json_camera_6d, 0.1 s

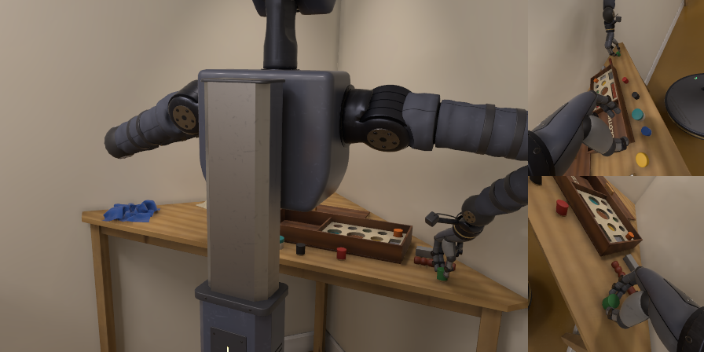R 470 245 1211, -1 97 23, -8 -23 97, 20, tips 15 27 124, 24 62 126, 7 62 126, -9 41 57, -21 41 52. L -24 25 1409, -1 97 24, -96 -8 26, 46, tips 15 -16 124, 23 -77 126, 6 -77 125, -10 -40 66, -21 -39 60. Base. Camera 550, 1 -97 -24
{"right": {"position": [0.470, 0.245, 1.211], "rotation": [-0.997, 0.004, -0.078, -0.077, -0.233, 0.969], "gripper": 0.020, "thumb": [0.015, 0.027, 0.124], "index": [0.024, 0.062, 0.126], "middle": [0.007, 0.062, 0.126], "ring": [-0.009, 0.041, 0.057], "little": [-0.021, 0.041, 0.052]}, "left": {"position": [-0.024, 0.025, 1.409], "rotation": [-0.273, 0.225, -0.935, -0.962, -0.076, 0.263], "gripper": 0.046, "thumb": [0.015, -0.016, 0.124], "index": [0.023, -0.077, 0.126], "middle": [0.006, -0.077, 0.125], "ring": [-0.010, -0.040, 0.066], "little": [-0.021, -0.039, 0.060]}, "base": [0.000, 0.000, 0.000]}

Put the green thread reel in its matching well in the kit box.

{"right": {"position": [0.470, 0.234, 1.209], "rotation": [-0.997, 0.005, -0.078, -0.077, -0.233, 0.969], "gripper": 0.005, "thumb": [0.016, 0.040, 0.121], "index": [0.023, 0.054, 0.123], "middle": [0.006, 0.055, 0.123], "ring": [-0.010, 0.042, 0.056], "little": [-0.021, 0.042, 0.051]}, "left": {"position": [-0.024, 0.025, 1.409], "rotation": [-0.273, 0.225, -0.935, -0.962, -0.076, 0.263], "gripper": 0.046, "thumb": [0.015, -0.016, 0.124], "index": [0.023, -0.077, 0.125], "middle": [0.006, -0.077, 0.125], "ring": [-0.010, -0.040, 0.066], "little": [-0.021, -0.039, 0.060]}, "base": [0.000, 0.000, 0.000]}
